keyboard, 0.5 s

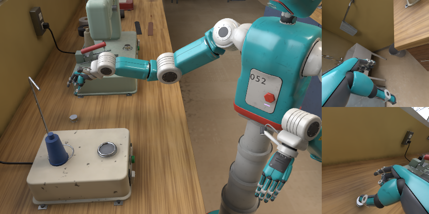R -308 516 780, -53 76 -37, -64 -7 77, 31, tips 10 3 82, 10 59 83, 4 29 49, -7 26 44, -14 26 40. L 244 535 396, 0 100 0, 67 0 75, 63, tips 10 8 81, 14 -69 82, 3 -70 83, -8 -70 80, -19 -69 68. Camera 650, 0 61 79, 100 1 0

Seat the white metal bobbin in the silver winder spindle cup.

R> f45 s1 L> f46 s1
